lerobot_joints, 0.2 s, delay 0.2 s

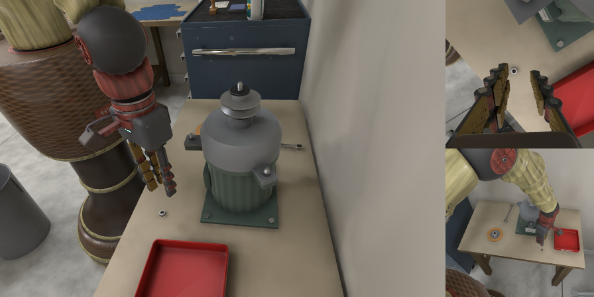R joints 13 26 40 85 0 29 -97, 581 -127 821, 1 -1 -100, 100 -9 1, 32. Torso joints 254. Camera 881 -316 1191, -45 60 -66, 83 55 -6
{"j1.pos": 13.0, "j2.pos": 25.9, "j3.pos": 39.7, "j4.pos": 85.0, "j5.pos": -0.4, "j6.pos": 28.6, "j7.pos": -97.5, "grip.pos": 24, "t1.pos": 254.3}

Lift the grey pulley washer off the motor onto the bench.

{"j1.pos": 9.6, "j2.pos": 18.9, "j3.pos": 34.3, "j4.pos": 86.2, "j5.pos": -0.3, "j6.pos": 40.1, "j7.pos": -94.3, "grip.pos": 35, "t1.pos": 254.3}
